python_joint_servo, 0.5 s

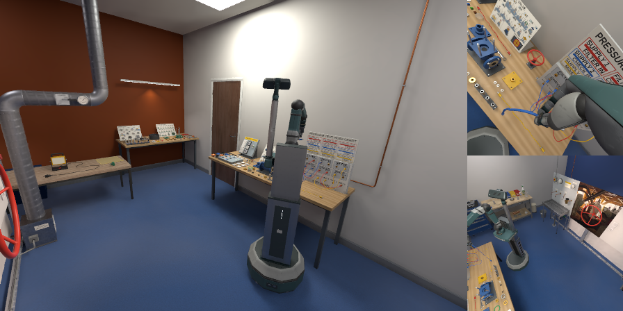R joints 12 -4 118 50 8, 441 -63 1337, -33 16 -93, 88 -31 -36, 0, tips 14 40 125, 16 56 127, 7 45 63. Torso joints 855. Base. Camera -1689 20 1711, 92 27 -28, 29 -95 5
arm.servo_j([0.215, -0.078, 2.061, 0.879, 0.141])
arm.gripper.move(0.000)
arm.move_thumb(0.014, 0.040, 0.125)
arm.move_index(0.016, 0.056, 0.127)
arm.move_middle(0.007, 0.045, 0.063)
torso.move(0.855)
base.move(0.000, 0.000, 0.000)

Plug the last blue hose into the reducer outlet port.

arm.servo_j([0.177, 0.008, 2.158, 0.694, 0.177])
arm.move_thumb(0.017, 0.062, 0.117)
arm.move_index(0.020, 0.032, 0.117)
